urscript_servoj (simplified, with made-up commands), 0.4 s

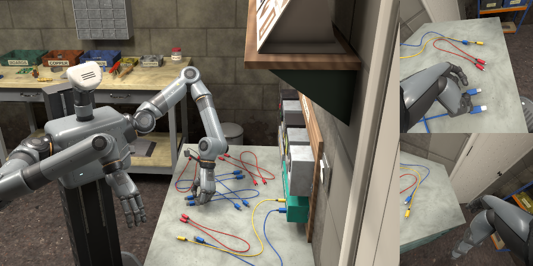R joints 79 58 -48 112 -113 95 -115, 503 -50 201, 0 0 -100, 100 0 0, 96, tips 17 -13 122, 29 106 123, 6 107 125, -18 107 121. L joints 35 122 -68 127 -45 30 166, 372 280 23, -31 -32 -89, -94 21 25, 8, tips 17 -29 108, 26 -64 109, 6 -43 75, -13 -41 67. Torso joints 564. Base. Camera 1508 -472 1002, -74 51 -45, 58 82 -3
right: servoj([1.3871, 1.0165, -0.8391, 1.9628, -1.9731, 1.6652, -1.9993])
right: rq_move(0)
right: set_thumb([0.017, -0.013, 0.122])
right: set_index([0.029, 0.106, 0.123])
right: set_middle([0.006, 0.107, 0.125])
right: set_ring([-0.018, 0.107, 0.121])
left: servoj([0.6156, 2.1371, -1.1885, 2.2244, -0.7906, 0.5166, 2.9002])
left: rq_move(233)
left: set_thumb([0.017, -0.029, 0.108])
left: set_index([0.026, -0.064, 0.109])
left: set_middle([0.006, -0.043, 0.075])
left: set_ring([-0.013, -0.041, 0.067])
set_torso([0.564])
set_base([0.000, 0.000, 0.0000])

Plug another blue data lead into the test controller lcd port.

left: servoj([0.5968, 2.1112, -1.1777, 2.2246, -0.8255, 0.5007, 2.9237])
left: rq_move(232)
left: set_thumb([0.017, -0.028, 0.108])
left: set_index([0.025, -0.064, 0.109])
left: set_middle([0.006, -0.044, 0.075])
set_base([0.000, 0.000, 0.0001])
